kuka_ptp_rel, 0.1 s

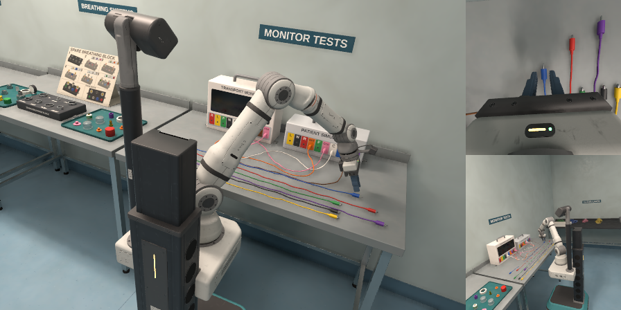R joints 43 29 97 -28 41 66, 463 -464 867, 0 -41 -91, -100 0 0, 25. Torso joints 351. Base. Camera -748 -417 1557, 82 32 -47, 40 -91 7

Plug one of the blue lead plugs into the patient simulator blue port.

PTP_REL {A1 -0.03, A2 0.09, A3 -0.02, A4 -0.11, A5 0.04, A6 0.38}
